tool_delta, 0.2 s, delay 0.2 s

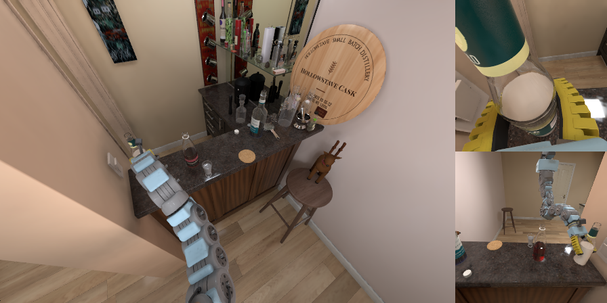R -416 565 467, -55 53 64, 76 0 65, 58. Base. Head -29 49. Camera 1758, 0 75 66, 100 0 0

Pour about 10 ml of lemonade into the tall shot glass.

R523521489502497498490 E500499
